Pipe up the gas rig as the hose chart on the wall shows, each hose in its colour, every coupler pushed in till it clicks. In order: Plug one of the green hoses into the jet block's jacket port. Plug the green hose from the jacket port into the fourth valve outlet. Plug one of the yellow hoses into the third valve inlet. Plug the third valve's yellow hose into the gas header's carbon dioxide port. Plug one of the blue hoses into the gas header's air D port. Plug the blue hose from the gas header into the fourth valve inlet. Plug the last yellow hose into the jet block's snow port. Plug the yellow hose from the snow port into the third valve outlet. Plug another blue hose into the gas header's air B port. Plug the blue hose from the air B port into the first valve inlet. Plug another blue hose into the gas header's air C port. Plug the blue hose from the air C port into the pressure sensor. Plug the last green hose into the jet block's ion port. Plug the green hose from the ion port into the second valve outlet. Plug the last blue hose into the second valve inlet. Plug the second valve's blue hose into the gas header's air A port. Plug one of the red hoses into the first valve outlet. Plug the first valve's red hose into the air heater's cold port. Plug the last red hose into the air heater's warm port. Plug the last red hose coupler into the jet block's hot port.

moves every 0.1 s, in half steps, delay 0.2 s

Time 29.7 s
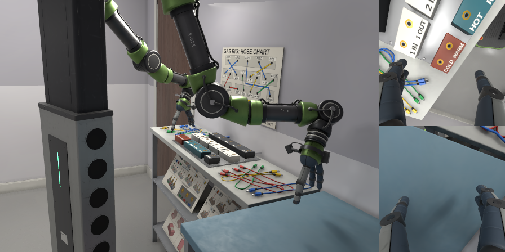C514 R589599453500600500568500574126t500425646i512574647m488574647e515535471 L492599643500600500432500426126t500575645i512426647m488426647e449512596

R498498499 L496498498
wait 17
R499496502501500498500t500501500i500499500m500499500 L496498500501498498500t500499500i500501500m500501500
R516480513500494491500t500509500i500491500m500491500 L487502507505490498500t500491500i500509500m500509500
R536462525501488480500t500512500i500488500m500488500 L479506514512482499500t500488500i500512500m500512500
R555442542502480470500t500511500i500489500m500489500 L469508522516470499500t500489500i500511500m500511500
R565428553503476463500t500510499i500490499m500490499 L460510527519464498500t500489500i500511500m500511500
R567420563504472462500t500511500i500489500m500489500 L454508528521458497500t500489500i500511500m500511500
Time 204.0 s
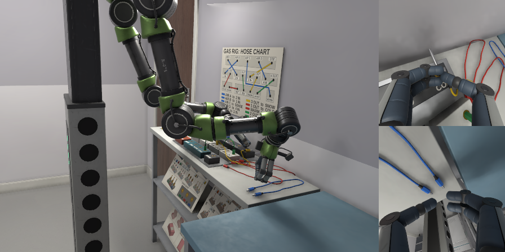C514 R561607489472595488498487401016t500483630i512516630m488516631e490555484 L573608587565572476491476403000t500504627i512496629m488496629e457551595

L501510503t500495498i500505498m500505498
L498508504t500500501i500501500m500501500
L494504504t500503503i500498502m500498502
Lt500504503i500497502m500497502
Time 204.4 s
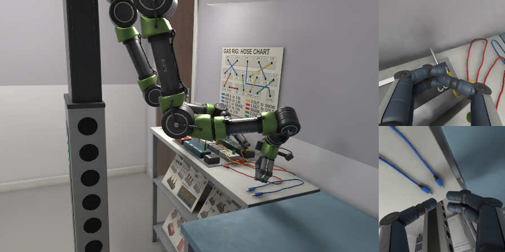C514 R561607489472595488498487401016t500483630i512516630m488516631e490555484 L573610588565572476491476403000t500501626i512498629m488499629e458551595

L496504500t500503501
Lt500503501m500497501
Li500499500
hold
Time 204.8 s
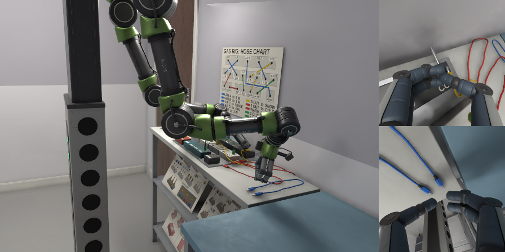C514 R561607489472595488498487401016t500483630i512516630m488516631e490555484 L573610588566572477491476403000t500504627i512496631m488498630e457551595

Lt500501500i500500499
hold
Li500501500
R498486504502498492500 L498500499t500502501i500500501m500496501
R499464511504492479500 L496496498t500508502i500495501m500491502
R496444525504480466500 L495494497t500513502i500490501m500485503
R496434543499468457500 L494492499t500513501i500489500m500485502
R496436556494456454500 L493486501m500488501
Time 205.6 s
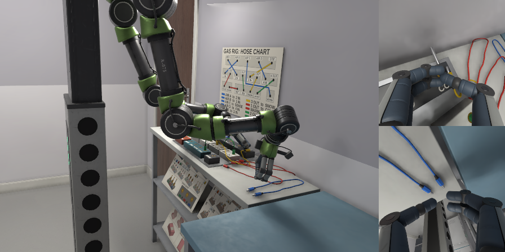C514 R561606490475596489499488401016t500483630i512516630m488516631e489556485 L573610588565572477492476403000t500506627i512495631m488497629e457551595

R498442566489450456500 L489476503t500503500m500492500
R500450570486446461500 L478462507m500498500
R501456572482444464500 L461446514m500501500
R501462572481442466500 L441430524501498503500t500499501
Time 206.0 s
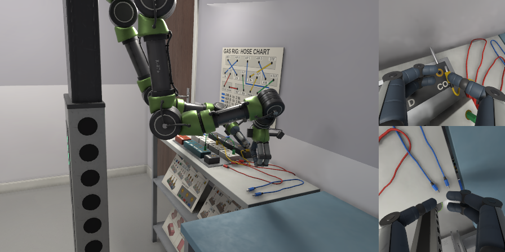C514 R562596497502599484517484403016t500483630i512516630m488516631e479557486 L572608588565572477491476403019t500519628i512485631m488482631e456551595

R501468572481442468500 L423414532504496506500m500502500
R501474572480440469500 L408410543506492510500
R503480573478440473500 L399416549510486516500m500502500
R503486573476440477500 L390426556512480520500t500499500
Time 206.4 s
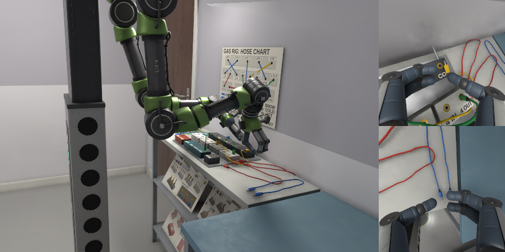C514 R563589509528594479542468415016t500483630i512516630m488516631e475557487 L564598591565573478493477403018t500518629i512484631m488482631e447554594

R503490573475440478500 L387436559515474523500
R504496572474438480500 L383446562514470525500
R503498569473438482500 L382454563515466528500
R503500569472438484500 L381460567514464530500
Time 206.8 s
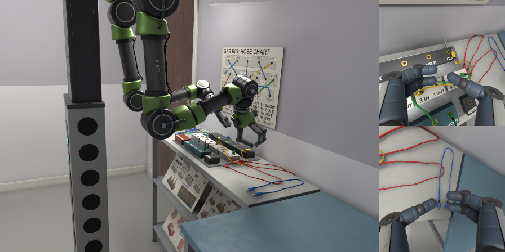C514 R565586523550584481563449442016t500483630i512516630m488516631e474557487 L545584602558581490506484402016t500517629i512484631m488484631e432557589

R503500569471438485500 L379464566514462530500
R505500570471438485500 L379468566512458529500
R506500568471438487500 L379470566512456529500
R504500567471438487500 L378472568512454529500
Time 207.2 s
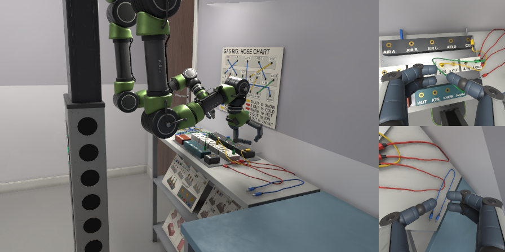C514 R566586533562577487572437471016t500483630i512516630m488516631e475557489 L528579611547588505525492403016t500517629i512484631m488484631e425557586

R505500565470440489500 L378474568512452529500
R505500565470440489500 L378474568511450528500
R505500565467440490500 L378474568509446527500
R505500565467438490500 L380476569509444527500
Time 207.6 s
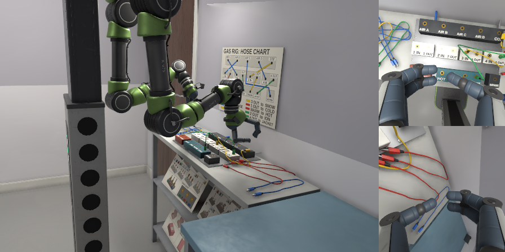C514 R567586544570571498571430508016t500483630i512516630m488516631e478557492 L507574623529593520548504413016t500517629i512484631m488484631e418557582

R507498566466438492500 L380476569507444526500
R505498565466440492500 L389484563509452522500
R507498566465440493500 L409496550510464516500
R507500566463442493500 L435504534
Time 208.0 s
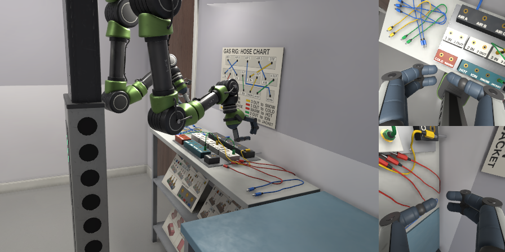C514 R568586556573568510558431544016t500483630i512516630m488516631e481556496 L487570634508595530571516431016t500517629i512484631m488484631e416557578

R507498566463442493500 L464506518506490505500
R508500564462442492500
R508500564461442493500
R508508564460444495500
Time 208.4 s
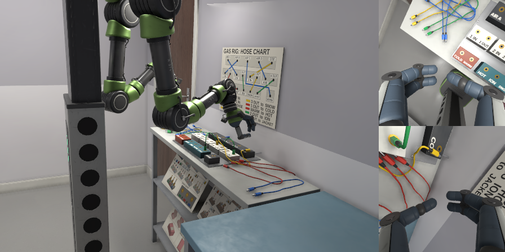C514 R570586567570568520535442573016t500483630i512516630m488516631e484555502 L475570641497594534579523444016t500517629i512484631m488484631e415556574

R505520565457446496500
R506546555464454495500
R501584537475470496500 L498498499
R501606516487484498500
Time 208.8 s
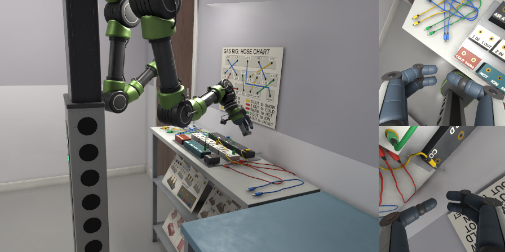C514 R571588578565571526507461592016t500483630i512516630m488516631e487553509 L474570642496594535580524444016t500517629i512484631m488484631e415556574

R498600504
R498574499
R497540496
hold
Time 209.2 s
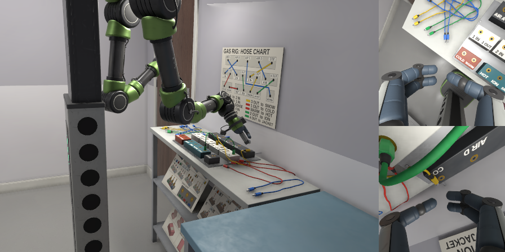C514 R572602583562574526493471596016t500483630i512516630m488516631e488552513 L474570642496594535579524444016t500517629i512484631m488484631e415556574

hold
R499500497
hold
hold
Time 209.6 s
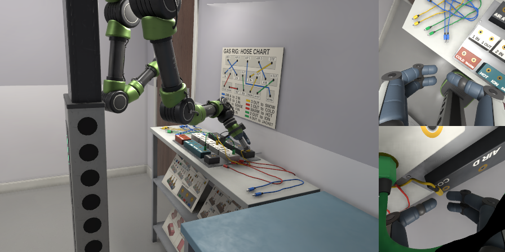C514 R571608583562574527493471595016t500483630i512516630m488516631e488552513 L474570642496594535579524444016t500517629i512484631m488484631e415556574

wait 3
R499498497 L499498497
hold
hold
R500506496501508498500
R501514494502514496500
R500520496502514496500
R499522497
hold
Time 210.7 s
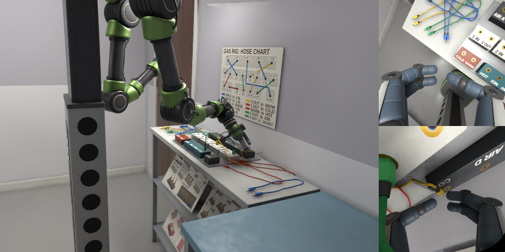C514 R572609582564573524497471596016t500483630i512516630m488516631e489551514 L474570642496594535579524444016t500517629i512484631m488484631e415556574

hold
hold
R499500497
hold
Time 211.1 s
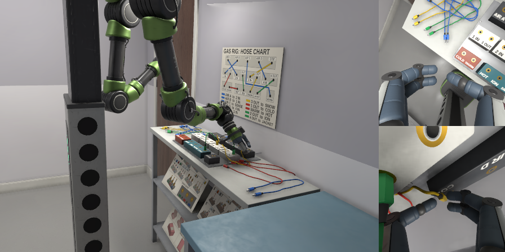C514 R572611582565572523499470596016t500483630i512516630m488516631e489551515 L474570642496594535579524444016t500517629i512484631m488484631e415556574

hold
Rt500505500i500495500m500495500
R498500499
R498502499t500505500i500495500m500495500
Rt500505500i500495500m500495500
Rt500501500i500495500m500495500
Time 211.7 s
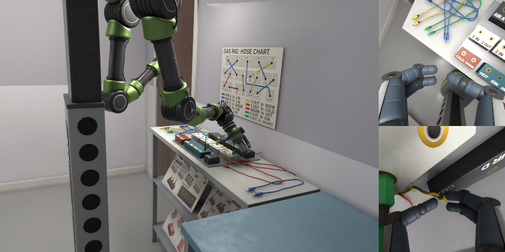C514 R572612582565572523499470595009t500486630i512513631m488512631e489551515 L474570642496594535579524444016t500517629i512484631m488484631e415556574

Rt500500499i500499500m500495500
Rm500495500
Rt500504498i500498499m500500499
Rt500506497i500497498m500500498
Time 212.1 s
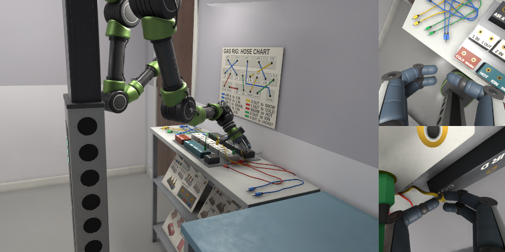C514 R572611582565572523499470595006t500487630i512511631m488508631e489551515 L474570641496594535579524444016t500517629i512484631m488484631e415556574

Rt500507497i500496499m500500498
hold
hold
R499496497t500503499
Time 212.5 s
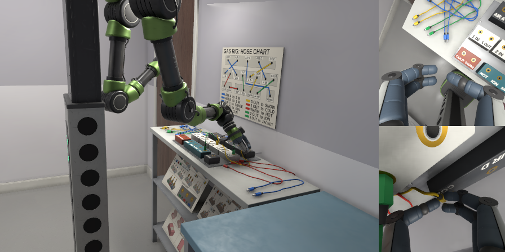C514 R572612582565572523499470595002t500489628i512512630m488506629e489551515 L474570642496594535579524444016t500517629i512484631m488484631e415556574

R498488499i500495498
R498478499
R498470499t500501500m500500501
R499474497t500500501i500496498m500501501
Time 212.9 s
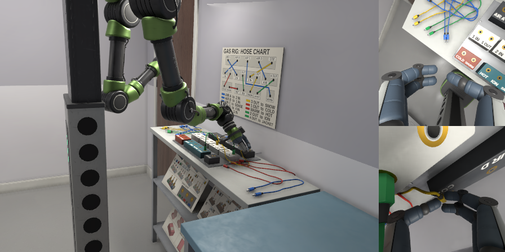C514 R572611582565572523499470595002t500490628i512512631m488506629e489551515 L474570642496594535579524444016t500517629i512484631m488484631e415556574

R499482497
hold
Rt500501499
hold
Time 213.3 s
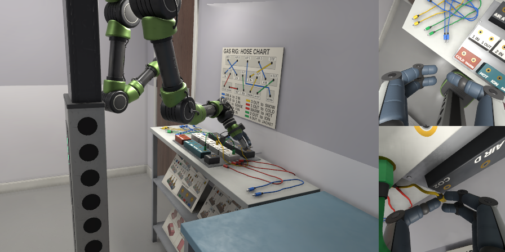C514 R572607582565572523499470596003t500489630i512512631m488506630e489551514 L474570642496594535580524444016t500517629i512484631m488484631e415556574

hold
hold
R495472497503504504500t500502499i500496498
R491446495507508508500t500505497i500494497m500498499
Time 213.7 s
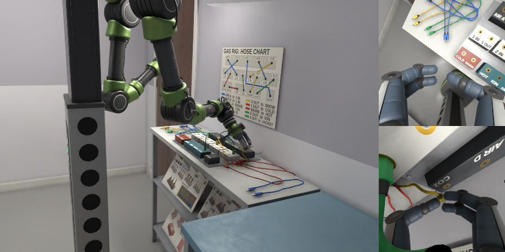C514 R572607582565572523499470596003t500489630i512511631m488507630e489551514 L474570642496594535579524444016t500517629i512484631m488484631e415556574

R482424491515518519500t500508495i500492495m500495497
R476420485526528529500t500508495i500491495
R473428482537532532500t500509495i500489494m500495497
R474444480544534532500t500509495i500488493m500496498
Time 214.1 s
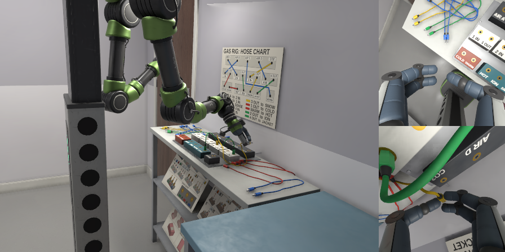C514 R571601582563574523504467594001t500490629i512511631m488505629e489551513 L474570642496594535579524444016t500517629i512484631m488484631e415556574

R480460481549534527500t500510494i500486491m500496498
R487472482551534528500t500511493i500484489m500495497
R494480486549536527500
R497486487547538531500t500508496i500486491m500498499
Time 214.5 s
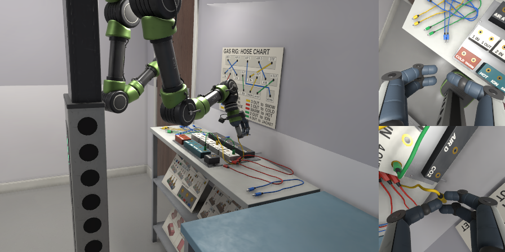C514 R566591579555579529528450582000t500492627i512512631m488501627e489552510 L474570642496594535579524444016t500517629i512484631m488484631e415556574

R503490490544540532500t500504499i500488493m500501501
R505492491543540535500
R507494490539538538500
R509494491537538541500
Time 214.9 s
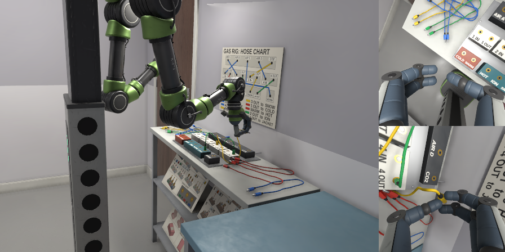C514 R566588578549578540553437557000t500492628i512512631m488501627e489553505 L474570642496594535579524444016t500517629i512484631m488484631e415556574

R512496490535538542500
R512498490534538544500
R513500491532536548500t500506498i500487492m500499500
R513502493531534549500t500507497i500487491m500498499
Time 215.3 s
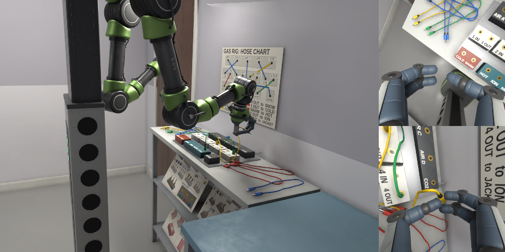C514 R567588577541578546576442530000t500491629i512512632m488502627e492553503 L474570642496594535579524444016t500517629i512484631m488484631e415556574

R514504494527532552500t500505498
R514510494526530554500t500506497i500486491
R516514495525526556500t500505498i500487491m500499499
R516522495526522558500t500506497i500486490
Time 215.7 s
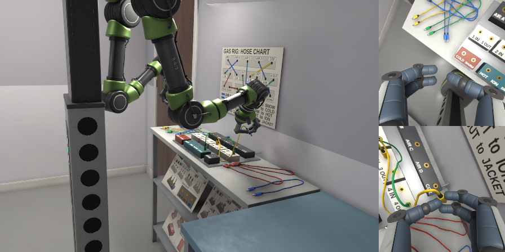C514 R569588576530580553593463504000t500492629i512512632m488501627e497552502 L475570642496594535579524444016t500517629i512484631m488484631e415556574

R515536497526518558500t500505498i500486491
R514550498526514558500i500487491
R512558504523510548500
R506558505517508533500
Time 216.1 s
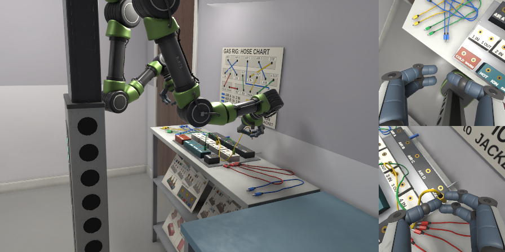C514 R572593576509578562599500487000t500492629i512512632m488501627e507548502 L475570641496594535579524444016t500517629i512484631m488484631e415556574

R503542504511504517500
R499524502505502507500
hold
hold
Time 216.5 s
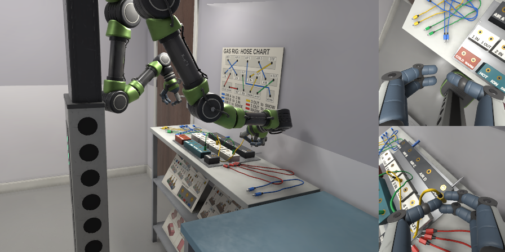C514 R573601577497572570597520484000t500492629i512512632m488501627e514545503 L475570641496594535579524444016t500517629i512484631m488484631e415556574

hold
hold
R500500518t500504498i500486490
R499502538
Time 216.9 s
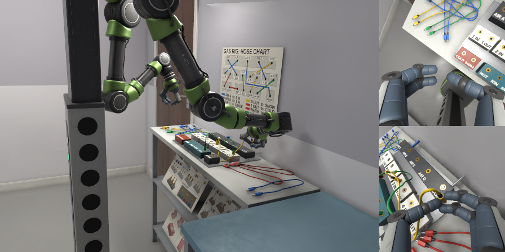C514 R573602577497571570597520484000t500492629i512512632m488501627e514545503 L474570641496594535579524444016t500517629i512484631m488484631e415556574

R500506554
R499510555 L498500499
R498516544
R495520531
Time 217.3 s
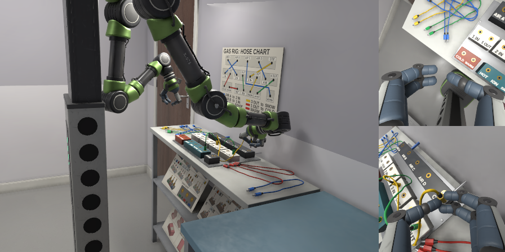C514 R573603584497571570597521484000t500491629i512512632m488501627e517543507 L475570641496594535579524444016t500517629i512484631m488484631e415556574

R495520518t500509494i500490495
R495516509
R496514503
R496512500
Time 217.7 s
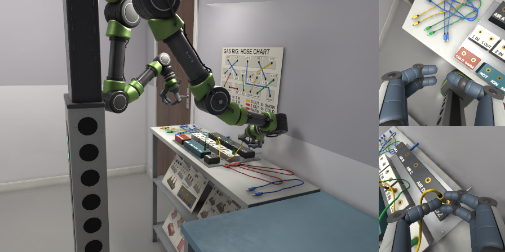C514 R573606588497571570597520484000t500492628i512512632m488501627e519541510 L475570641496594535579524444016t500517629i512484631m488484631e415556574

R496508498
R497506496
R499504493
R499504488
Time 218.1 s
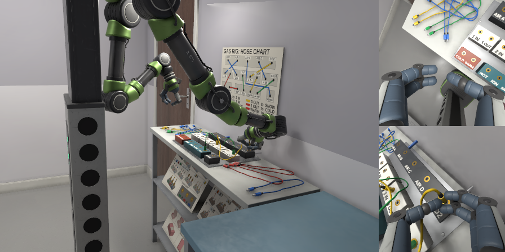C514 R572609588497571570597520484000t500492628i512512632m488501627e520540510 L475570641496594535579524444016t500517629i512484631m488484631e415556574

hold
Rt500509494i500488493m500497499
R498502495t500511493i500486492m500496498
Rt500513491i500484491m500495497
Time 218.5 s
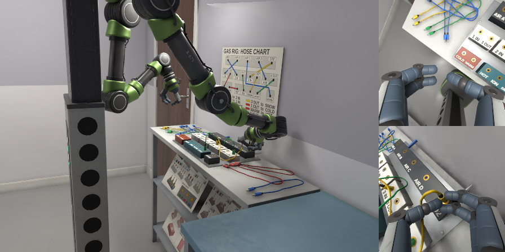C514 R572609587497571570597520484000t500492628i512512632m488501627e520540510 L474570641496594535580524444016t500517629i512484631m488484631e415556574

Rt500514489i500483489m500494496
R497500496t500516488i500481489m500493496
Rt500517487i500480488m500492495
R497502496m500493495
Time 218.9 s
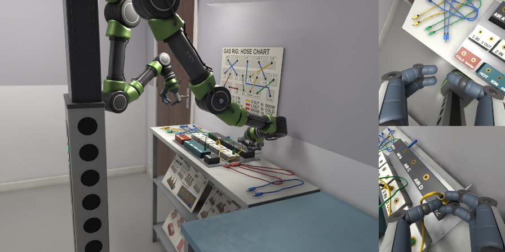C514 R573609587497571570597520484000t500493628i512513632m488500627e520540510 L474570642496594535579524444016t500517629i512484631m488484631e415556574

R496504494
R498506490
R497508487
hold
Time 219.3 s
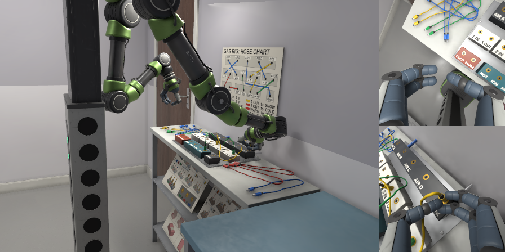C514 R573609587497571570597520484000t500493628i512513633m488499627e520540510 L474570641496594535579524444016t500517629i512484631m488484631e415556574

R496508494
R497508496
hold
hold
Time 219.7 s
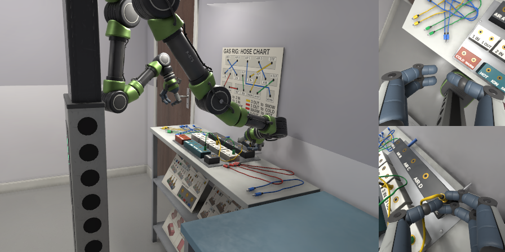C514 R573609586497571570597520484000t500493628i512513633m488499627e520540509 L474570642496594535580524444016t500517629i512484631m488484631e415556574

hold
hold
hold
R496502498
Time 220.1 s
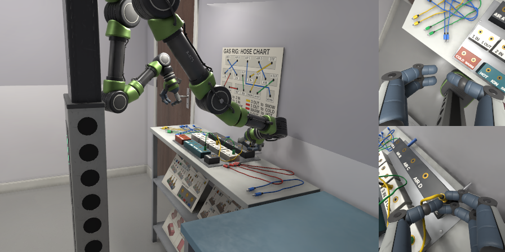C514 R573610586497571570597520484000t500493627i512513633m488499627e520540510 L474570641496594535579524444016t500517629i512484631m488484631e415556574

R498498499t500512491i500483490m500497497
Rt500502498i500492495m500507502
R498496499t500492502i500500498m500515504
R495490504t500490502i500502498m500515504
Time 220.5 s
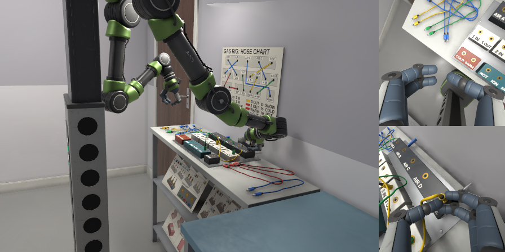C514 R573610587497571570597520484000t500493627i512513633m488499627e520540510 L475570641496594535579524444016t500517629i512484631m488484631e415556574

R494482508t500490502i500503498
R494480508t500495502
Rt500499500
R497494501t500501500i500501500
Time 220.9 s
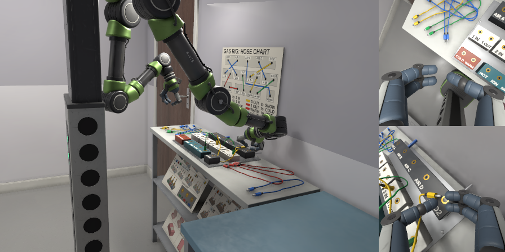C514 R572608588497572570597520484014t500483629i512514630m488514631e519541510 L475570641496594535579524444016t500517629i512484631m488484631e415556574

hold
hold
hold
R498498499
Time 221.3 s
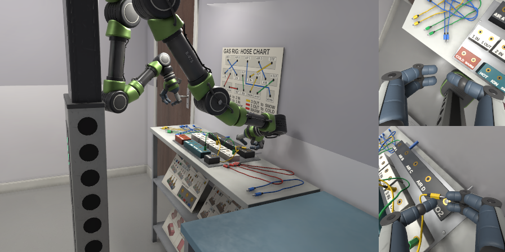C514 R572607588497571570597520484014t500484629i512515630m488515631e518541510 L475570641496594535579524444016t500517629i512484631m488484631e415556574

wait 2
R496498498t500499500m500501500 L507480495495492493500
L520466488491488487500
R496496498 L542464474501502485500
R497492496 L559478463516524490500
R497482492 L567494456531542496500
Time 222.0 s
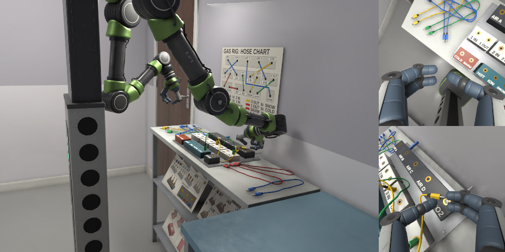C514 R572607588497571570597520484015t500483629i512515630m488515631e518541509 L476568641497594533582521447016t500517629i512484631m488484631e416556575

R499470484 L565506457540552500500
R498454468500502500500 L561512459542554501500
R498438447497504501500 L558516462542554501500
R496426424492512503500 L554516465542554501500
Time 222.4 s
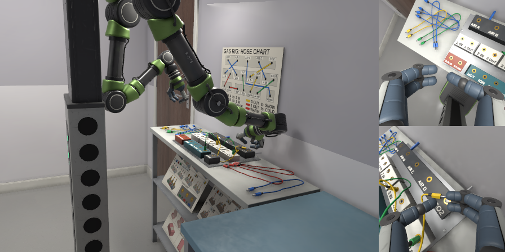C514 R572605587497572570597520484015t500483629i512515630m488516631e517542508 L486565635507589544572526436016t500517629i512484631m488484631e412556576

R494422402487518504500 L553516466542556501500
R487432385479530505500 L551516466542556501500
R482446372473540509500 L551516466541556503500
R479462366469550511500 L550516467541556503500
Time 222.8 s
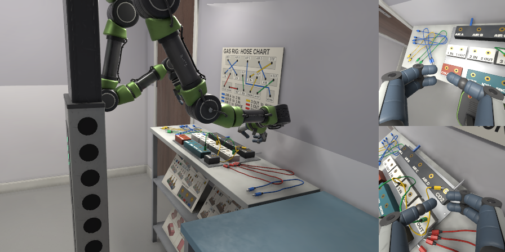C514 R572594576500574567595521478015t500483629i512515630m488516631e509548502 L496568630522577560550544425016t500517629i512484631m488484631e404555577

R478474363468556515500 L552514468540556505500
R479484361467558517500 L551516470540556505500
R479490361469560518500 L551516470539556507500
R479496361469560520500 L551516470539556507500
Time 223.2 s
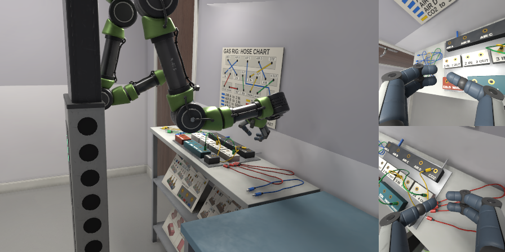C514 R569587552512585551583520448015t500483629i512515630m488516631e493554491 L507570624543561567522565427016t500517629i512484631m488484631e399554580

R480500364469560520500 L550514472539556507500
R480506367470560523500 L549514471539556507500
R481512369470560523500 L548514473538556508500
R481520374471558526500 L548514473540556509500
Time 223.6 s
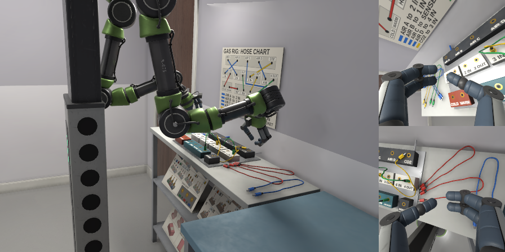C514 R566586532516593533562517423015t500483629i512515630m488516631e485556488 L515572620560549563501579438016t500517629i512484631m488484631e399554582

R484530377472556528500 L549514474540554509500
R487544385472554533500 L549514474540554509500
R487558393470552536500 L549514474539554511500
R490570405467546542500 L548512475539556511500
